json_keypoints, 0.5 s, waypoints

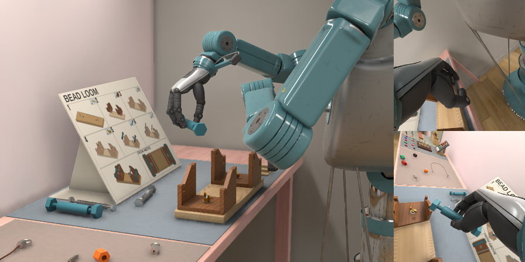R 485 5 193, -14 15 -98, 71 70 0, 17, tips 15 31 124, 24 63 125, 6 63 125. L 260 13 97, 0 -6 -100, -1 100 -6, 15, tips 17 -25 106, 17 -68 108, 6 -43 75. Base. Camera -91 1437 471, 36 -92 -19, -93 -36 0
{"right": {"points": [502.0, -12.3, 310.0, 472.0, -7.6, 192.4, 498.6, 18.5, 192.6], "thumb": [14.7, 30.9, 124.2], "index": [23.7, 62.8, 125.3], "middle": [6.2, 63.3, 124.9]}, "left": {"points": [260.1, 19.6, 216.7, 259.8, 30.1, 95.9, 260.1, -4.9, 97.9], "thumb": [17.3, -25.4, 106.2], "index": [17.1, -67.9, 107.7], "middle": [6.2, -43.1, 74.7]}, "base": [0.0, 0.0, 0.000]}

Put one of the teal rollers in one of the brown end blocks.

{"right": {"points": [427.9, -138.8, 297.0, 401.4, -143.8, 179.5, 406.9, -122.3, 179.5], "thumb": [16.0, 42.2, 121.5], "index": [22.8, 56.8, 123.5], "middle": [6.6, 58.4, 123.3]}, "left": {"points": [260.0, 19.3, 216.8, 259.8, 30.0, 95.9, 260.1, -5.1, 98.0], "thumb": [17.4, -25.4, 106.2], "index": [17.0, -68.0, 107.6], "middle": [6.2, -43.2, 74.8]}, "base": [0.0, -0.1, 0.000]}
